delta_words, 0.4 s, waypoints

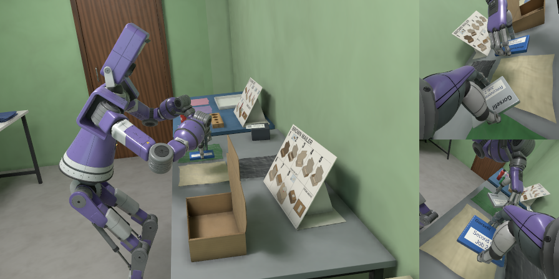R -98 641 1675, 0 100 1, -9 -1 100, 72, tips 15 5 125, 21 92 126, 4 92 125, -12 92 121. L -116 641 1878, 0 100 0, -77 0 64, 72, tips 15 -4 125, 21 -91 126, 4 -91 125, -12 -91 121. Base. Camera 779, -3 33 95, 100 9 0

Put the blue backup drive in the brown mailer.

R right 1 close 15t500532496i500483500m500489499r500494500 L away 1 ccw 1 close 15t500468496i499517500m500512499r501506500 B489478500
